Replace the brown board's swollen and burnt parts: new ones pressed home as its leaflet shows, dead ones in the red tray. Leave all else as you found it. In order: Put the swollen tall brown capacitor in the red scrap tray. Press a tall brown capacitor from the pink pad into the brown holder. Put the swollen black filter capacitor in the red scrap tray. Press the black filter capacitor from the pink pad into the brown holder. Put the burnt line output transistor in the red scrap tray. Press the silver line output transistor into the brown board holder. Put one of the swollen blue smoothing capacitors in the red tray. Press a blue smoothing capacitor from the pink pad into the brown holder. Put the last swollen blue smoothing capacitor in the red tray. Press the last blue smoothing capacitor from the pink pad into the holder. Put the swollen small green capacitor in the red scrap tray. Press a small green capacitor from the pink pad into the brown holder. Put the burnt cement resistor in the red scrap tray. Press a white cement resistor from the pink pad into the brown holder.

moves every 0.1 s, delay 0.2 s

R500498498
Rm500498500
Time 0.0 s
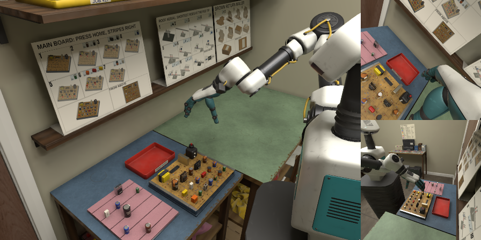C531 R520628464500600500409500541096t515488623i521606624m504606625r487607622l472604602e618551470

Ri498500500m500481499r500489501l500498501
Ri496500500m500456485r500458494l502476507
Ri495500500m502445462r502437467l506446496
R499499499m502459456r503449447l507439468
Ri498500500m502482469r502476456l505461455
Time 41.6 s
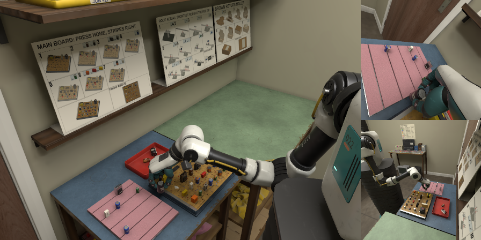C531 R486673424499600501400499501010t515529624i515563625m507545563r490542556l478541551e585643404

R508506504
R502506501
R500504500
hold
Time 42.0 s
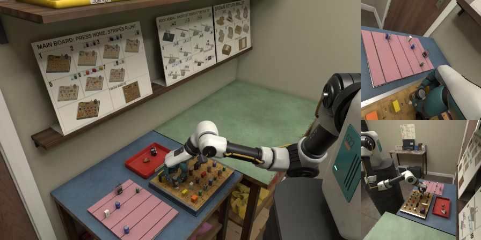C531 R496675430499600500400499501010t515529624i515563625m507545563r490542556l478541551e598639414

R500499499
R500499499
hold
hold
hold
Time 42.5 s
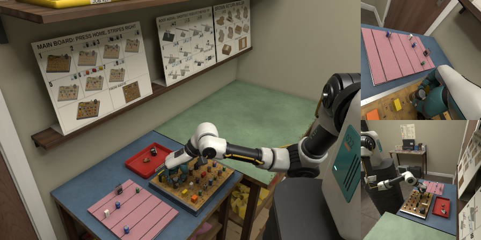C531 R496676430499600500400499501010t515529624i515563625m507545563r490542556l478541551e598639414

hold
R499499499
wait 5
R500499498
R500501498
R500503499
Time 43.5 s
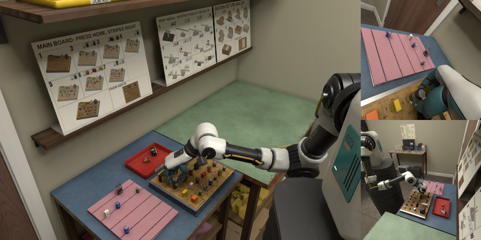C531 R496676430499600500400499501010t515529624i515563625m507545563r490542556l478541551e597639414

R500504499
R500503499
R500502499
R500502499
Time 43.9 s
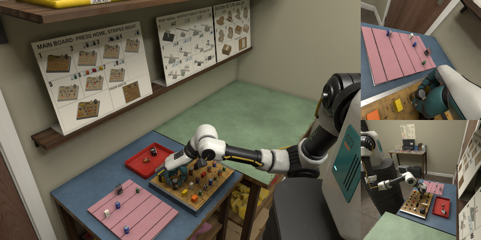C531 R496678430499600500400499501010t515529624i515563625m507545563r490542556l478541551e597640413

R500502499
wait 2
R500501499t501508498i501492498
R500500499t501500500i500499500
Rt500498500i500502500
R500499499t500496500i500504500
R500495499t500494500i500507500m500500502r500499502l500499501
R500490499t500494500i500507500m500499506l500498505
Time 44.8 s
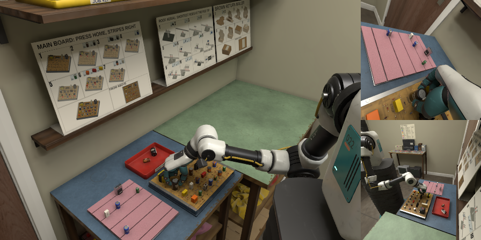C531 R496678430499600500400499501012t515527624i515564625m507545563r490542556l478541551e597640413

R500486500500501500500t500497500i500504500r500499506l501498505
R501483501500503500500m499500506r500499504l501498504
R504483504500509500500m499500506l501500504
R507486507500516500500r500500502
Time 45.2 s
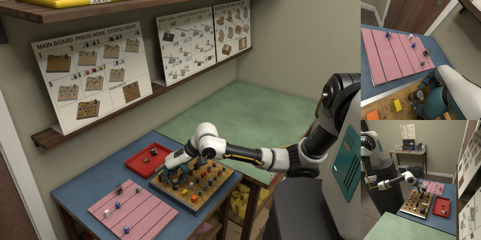C531 R496675430499600500400499501021t515521624i515572625m507544568r490541559l478539555e597639414

R510492512500524500500m500500502r500500502l500500503
R512497515500529499500m500500501r500500502
R513502515500530499500m500500501r500500502l500500501
R511506514500527499500r500500502
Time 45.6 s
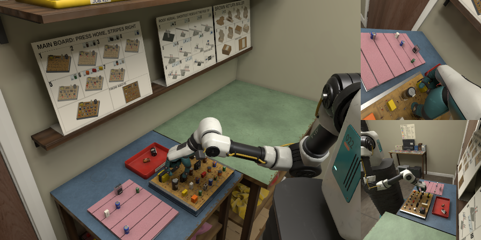C531 R499670434499600500403499524021t515521624i515572625m506543573r490540563l479539559e600639414

R508511510500519499500
R505514505501512499500r500500501
R502515502501506500500
R500513500
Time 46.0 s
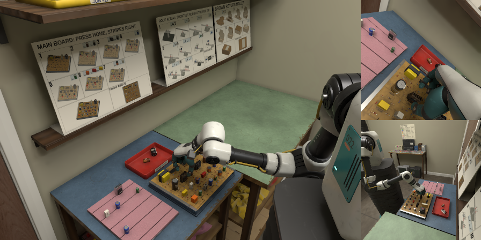C531 R504673440500600499419500559021t515521624i515572625m506543574r490540565l479539560e601641409

R500509499
R500505499
hold
hold
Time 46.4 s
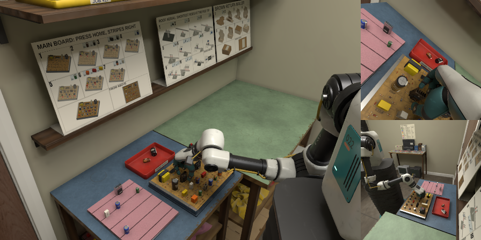C531 R504679441500600500422500563021t515521624i515572625m506543574r490540566l479539560e601642406

hold
R500499499t500505500i500495500
R500500499
Ri500495500
R500500499t500504500i500495500
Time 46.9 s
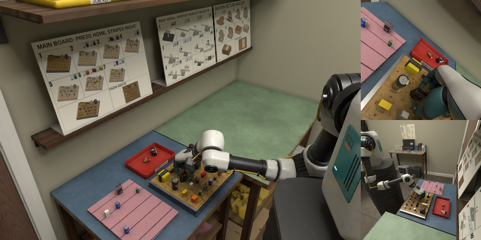C531 R504679441500600500422500563018t515524624i515570625m506543574r490540566l479539560e601642406

R500499499i500495500
R500498499t500504500i500495500
Rt500504500i500494500
R500497499t500504500i500495500
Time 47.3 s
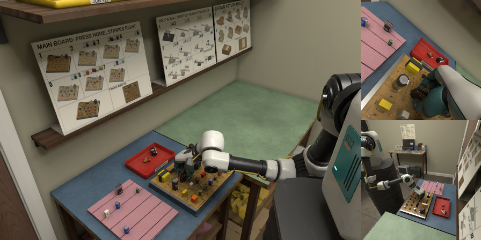C531 R504680441500600500422500563010t515528624i516564626m506543574r490540566l479539560e601642406

R499494499t500504500i501494500
R499489500t499500500i501497499
R494481502t500505498i501492497m500500499r500500499l500500499
R486475506500501500500t501511496i502488495m500500497r500500497l500500497
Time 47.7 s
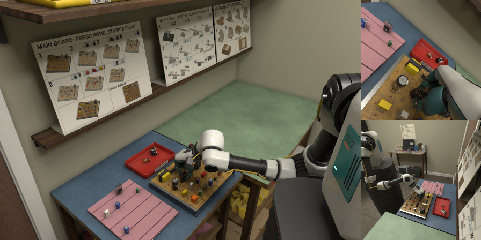C531 R504678441500600500422500563006t515531625i516560626m506543574r490540566l479539560e601642406

R474474514500502500500t502513496i502487495l501500497
R462478521500502500500m500500497r500500497
R452490527500503500500t501511497m500500497r500500497l501501497
R447502530500503499500m500500497
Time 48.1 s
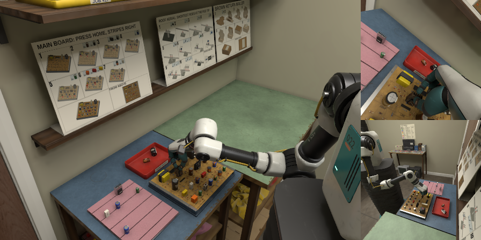C531 R496669445500600500423500564000t516538622i517551623m506544571r490540563l479539557e593641410

R502498498500500500500t499498502i499505503m500500504r500500504l500500504
R526494484t499499502i499504503
hold
R502498498t500503501i500498501l500500501
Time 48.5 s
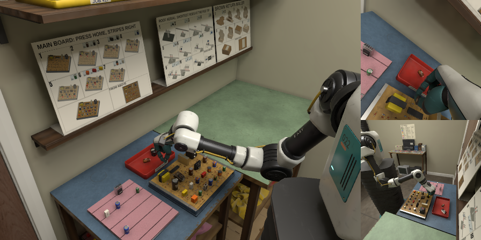C531 R487668451501600499424501566000t515538623i517552624m506543571r490540563l479539557e578638412

Rt500505500i500496500
Rt500501500i500499500
R500497499t500485500i498516500
R501493499t500482500i498519501
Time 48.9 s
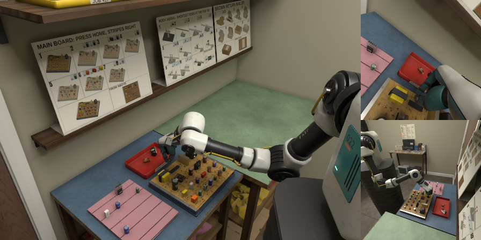C531 R489667450500600500424500565000t515540625i516553626m506544574r490540566l479539560e582639412

R501488499500499500500i498520500
R501485498500498500500i500508499
R502487498500492500500
R503491497500485500500
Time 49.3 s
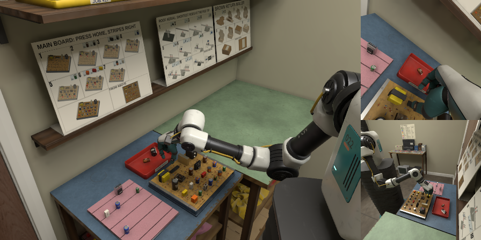C531 R488664450500600499424500565020t515523625i515572627m506544574r490540566l479539560e582639412

R505497496500475500500
R507501495500467500500
R509504494500462500500
R509506493500460500500
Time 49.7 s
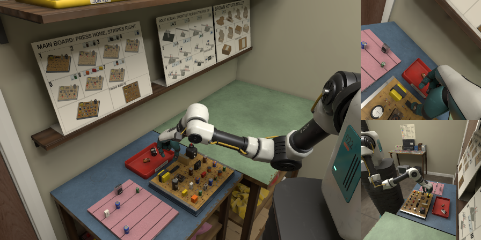C531 R490662449500600500409500540021t515522625i515571626m506544574r490540566l479539560e586636420

R508509493499459500500
R508511493499459500500
R508511494499460501500
R508511494499459501500
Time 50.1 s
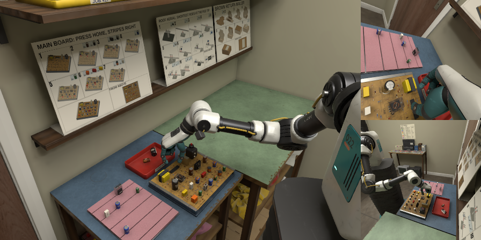C531 R494666446501600500402501482021t515522625i515571626m506544574r490540566l479539560e594627433

R507510494499462500500
R506509494500467500500
R505507495500475500500
R504504497500484500500
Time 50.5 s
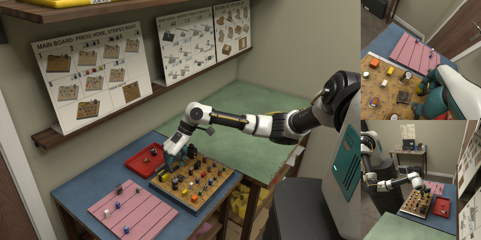C531 R497671444500600500427500431021t515522625i515571626m506544574r490540566l479539560e589623437

R502501498500491500500
hold
hold
hold
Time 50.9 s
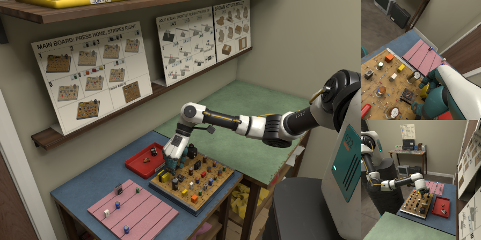C531 R498674443500600500444500417021t515522625i515571626m506544574r490540566l479539560e583624435

hold
R501502499
R501505499
R501509500
R500511500
R500512499
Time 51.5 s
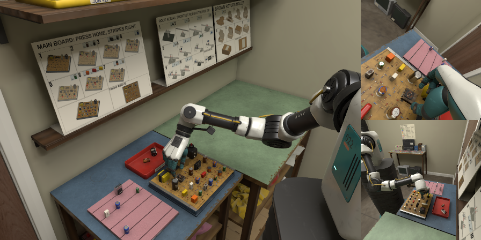C531 R498675443500600500444500417021t515522625i515571626m506544574r490540566l479539560e582625434

R501511499
R501508499
R501505499500500500500
hold
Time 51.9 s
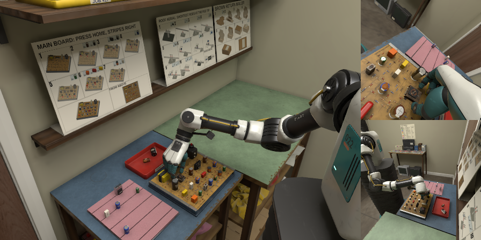C531 R498680444500600500444500417021t515522625i515571626m506544574r490540566l479539560e581626432

Rt500501500
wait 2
Rt500507500i500494500
hold
R500498499i500494500
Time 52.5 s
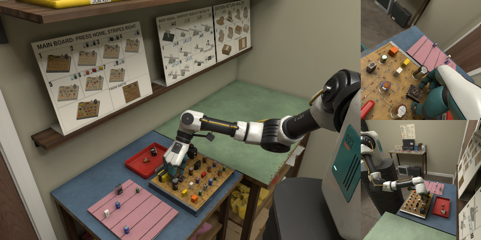C531 R499682444500600500444500417021t515522625i515571626m506544574r490540566l479539560e581627432

R501496499t500506500i500493500
R501493500t500504499i500495499
R500489499t501509497i501491497m500500498r500500498l500500498
R500487498t501514496i502486496m500500497r500500497
